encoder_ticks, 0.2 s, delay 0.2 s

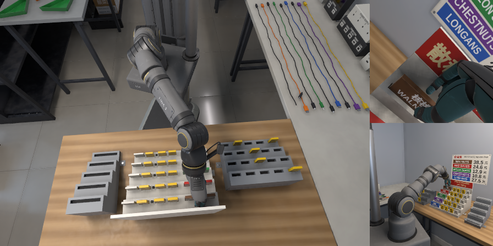R joints -20 55 39 48 -56 47 39, 602 376 993, 9 5 -99, 93 35 10, 16, tips 12 19 105, 13 57 105, 5 37 59. Torso joints 525. Base. Camera 683 362 1625, -43 -14 -89, -29 96 -1
1821,2679,2486,2598,1415,2583,2488,16,12,19,105,13,57,105,5,37,59,525,0,0,2048

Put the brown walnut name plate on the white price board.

1829,2661,2498,2588,1430,2607,2465,16,12,20,105,13,60,105,5,37,61,525,0,0,2048
